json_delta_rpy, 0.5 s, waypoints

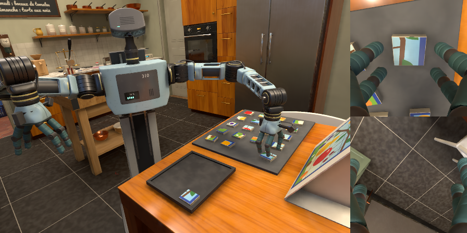R 451 -361 261, 0 0 -100, 43 91 0, 112, tips 19 -66 131, 19 66 131, -19 66 131, -19 -66 131. L 520 426 60, 0 0 -100, 27 -96 0, 59, tips 19 38 131, 19 -37 131, -19 -37 131, -19 37 131. Base. Camera 1089 -172 526, -88 31 -36, 36 93 -9

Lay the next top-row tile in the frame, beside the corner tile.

{"right": {"position": {"x": 0.0, "y": 0.1, "z": 0.0}, "index": {"index_x": 0.0, "index_y": -0.1, "index_z": 0.0}, "middle": {"middle_x": 0.0, "middle_y": -0.1, "middle_z": 0.0}, "ring": {"ring_x": 0.0, "ring_y": 0.1, "ring_z": 0.0}}, "left": {"position": {"x": -1.2, "y": -1.5, "z": -19.6}, "grip": 0.48, "thumb": {"thumb_x": 0.0, "thumb_y": -4.0, "thumb_z": 0.0}, "index": {"index_x": 0.0, "index_y": 4.0, "index_z": 0.0}, "middle": {"middle_x": 0.0, "middle_y": 3.0, "middle_z": 0.0}, "ring": {"ring_x": 0.0, "ring_y": -4.0, "ring_z": 0.0}}}
